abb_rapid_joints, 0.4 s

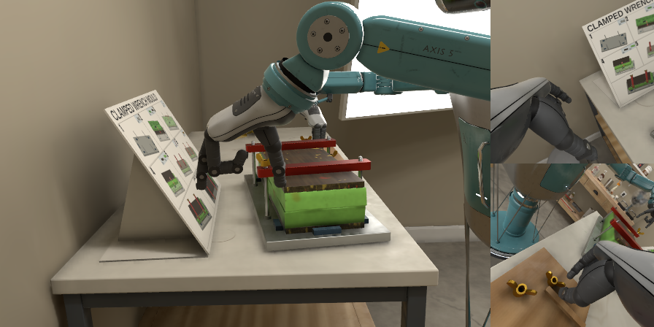R joints 92 64 -76 85 121 -88 -84, 499 -333 847, 0 -1 -100, -25 97 -1, 10, tips 15 29 124, 15 65 126, 6 44 74. L joints 115 74 -85 83 96 -63 23, 610 447 977, 6 -33 -94, -99 -14 -1, 62, tips 15 5 124, 15 -99 125, 6 -43 74. Torso joints 167. Base. Camera 514 999 1136, 15 -96 -24, -99 -15 -5
T_ROB_R: MoveAbsJ [92.5,64.1,-75.7,85.3,120.7,-88.3,-83.6], vmax, fine, tool0;
T_ROB_R: g_MoveTo 10.2;
T_ROB_R: Set_thumb [15.1,29.2,124.3];
T_ROB_R: Set_index [15.4,64.9,125.8];
T_ROB_R: Set_middle [6.4,43.8,73.7];
T_ROB_L: MoveAbsJ [114.6,74.3,-84.6,82.6,96.0,-62.8,22.8], vmax, fine, tool0;
T_ROB_L: g_MoveTo 61.8;
T_ROB_L: Set_thumb [15.2,5.5,124.3];
T_ROB_L: Set_index [14.9,-99.2,125.2];
T_ROB_L: Set_middle [6.2,-43.5,74.2];
Set_torso [166.8];
Set_base [0.0,0.0,0.0];

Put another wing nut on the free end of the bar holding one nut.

T_ROB_R: MoveAbsJ [90.4,63.8,-75.9,85.0,120.5,-86.8,-85.2], vmax, fine, tool0;
T_ROB_R: g_MoveTo 10.5;
T_ROB_R: Set_thumb [15.0,29.2,124.3];
T_ROB_R: Set_index [15.3,64.7,125.8];
T_ROB_R: Set_middle [6.0,44.3,73.3];
T_ROB_L: MoveAbsJ [114.6,74.2,-84.6,82.6,96.0,-62.8,22.8], vmax, fine, tool0;
T_ROB_L: g_MoveTo 61.5;
T_ROB_L: Set_thumb [15.2,5.3,124.6];
T_ROB_L: Set_index [14.9,-98.8,125.1];
T_ROB_L: Set_middle [6.2,-43.5,74.3];
